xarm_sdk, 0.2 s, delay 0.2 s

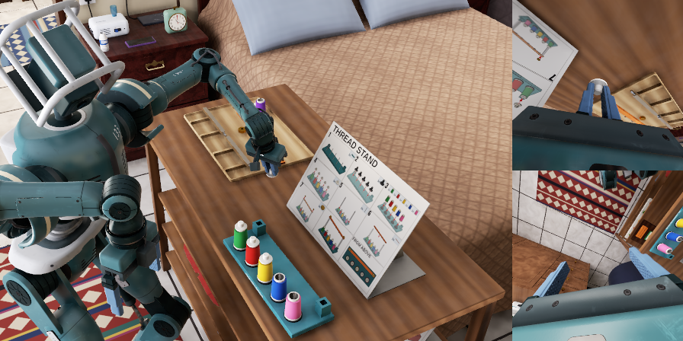R 414 -290 369, 0 0 -100, 0 100 0, 110. L 352 453 114, 4 35 -94, -99 12 1, 15. Base. Camera 953 -899 1220, -35 72 -60, 90 43 0
right.set_servo_cartesian([414.4, -290.2, 369.0, -180.0, 0.0, 180.0])
right.set_gripper_position(850)
left.set_servo_cartesian([352.2, 453.4, 114.4, 179.7, 20.6, -97.0])
left.set_gripper_position(114)
base.move(0.0, 0.0, 0.0)

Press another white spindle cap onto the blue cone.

right.set_servo_cartesian([414.3, -290.5, 369.1, -180.0, 0.0, 180.0])
left.set_servo_cartesian([398.6, 361.4, 123.5, 179.8, 20.4, -97.0])
left.set_gripper_position(0)
